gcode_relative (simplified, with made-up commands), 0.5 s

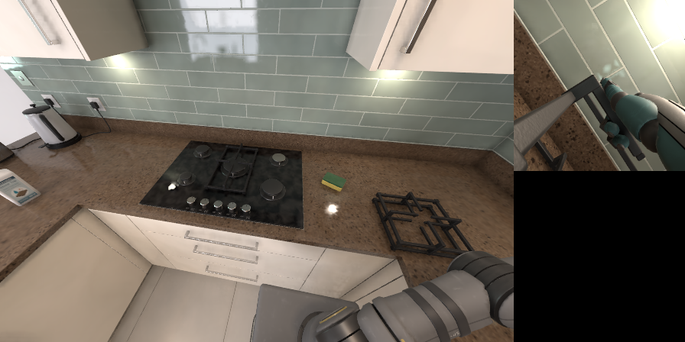R 209 -704 148, -16 -48 -86, 9 -88 47, 0, tips 51 85 63, 18 42 67, 4 40 66. Base. Head 10 43. Camera 21 166 619, 72 13 -68, 17 -98 0

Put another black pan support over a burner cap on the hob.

G91 G1 X0.0 Y0.7 Z0.7
M100 (base) 16.1 92.6 -0.2
